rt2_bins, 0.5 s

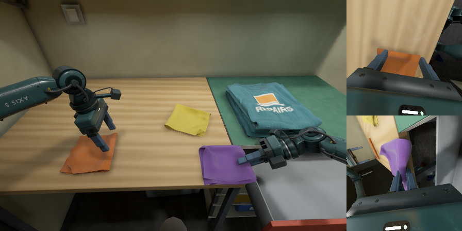R 446 -231 814, -1 85 -53, 0 -53 -85, 13. L 490 210 892, 0 -22 -98, -100 -6 1, 84. Base. Head 0 40. Camera 114 0 1296, 77 0 -64, 0 -100 0

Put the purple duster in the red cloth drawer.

0 128 127 125 128 128 128 241 128 128 128 128 128 128 61 128 128 128 128 128
